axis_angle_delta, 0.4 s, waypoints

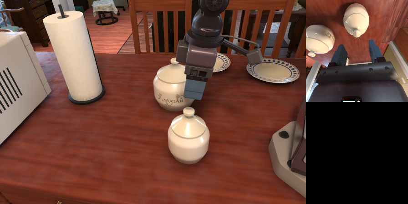R 310 114 234, 13 5 -99, -35 94 0, 60. Camera 156 507 514, 45 -65 -61, -85 -52 -7

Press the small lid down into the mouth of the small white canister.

position: -0.1 0.0 0.3; rotation: -0.73 0.63 -0.27 0.2
